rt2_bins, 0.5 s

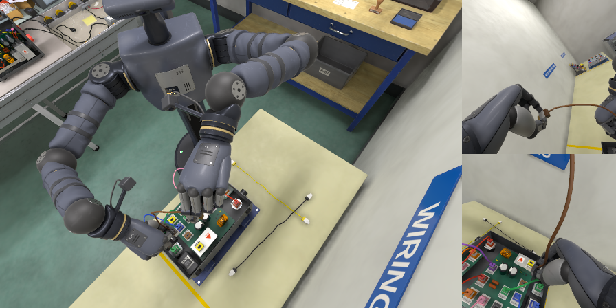R 635 -129 244, -14 24 -96, 84 54 2, 0, tips 17 39 125, 18 51 126, 7 44 67, -10 40 60, -21 40 54. L 664 -7 473, 50 -30 -81, -69 43 -58, 4, tips 15 -33 124, 16 -59 124, 7 -45 62, -10 -42 56, -22 -42 51. Base. Camera 762 62 862, -44 6 -90, 30 95 -8

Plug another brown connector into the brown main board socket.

0 128 129 88 121 138 124 254 128 128 128 128 128 128 128 129 126 128 129 126 128 129 126 128 165 58 120 114 134 255 128 128 128 128 128 128 128 128 128 128 128 128 128 128 128 128 128 128
